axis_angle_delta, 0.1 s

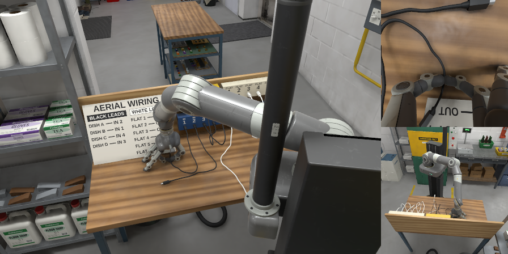R 402 551 4, 0 0 -100, -42 91 0, 0, tips 0 -12 158, 30 120 161, 0 7 159, -30 121 160. Base. Camera -557 218 944, 78 18 -59, 20 -98 -4

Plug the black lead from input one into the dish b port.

position: 0.0 0.0 0.9; rotation: -0.04 -0.02 1.00 0.2; gripper: 0.0; thumb: 0.0 1.2 -0.9; index: 0.0 -0.9 0.7; middle: 0.0 -2.0 -1.4; ring: 0.0 -0.8 0.6
base: 0.0 0.0 0.0
